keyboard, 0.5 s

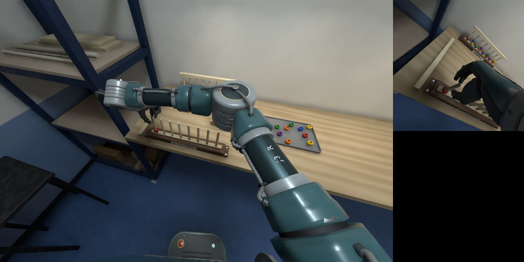R -206 416 433, 2 100 1, 28 -1 96, 25, tips 15 27 124, 24 67 125, 6 67 125, -10 41 59, -21 40 54. Base. Camera 1422, 0 76 65, 100 0 0

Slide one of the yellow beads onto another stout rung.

> d46 r40 w3 thumb 1 -1 0 ring 0 1 4 little 0 1 4
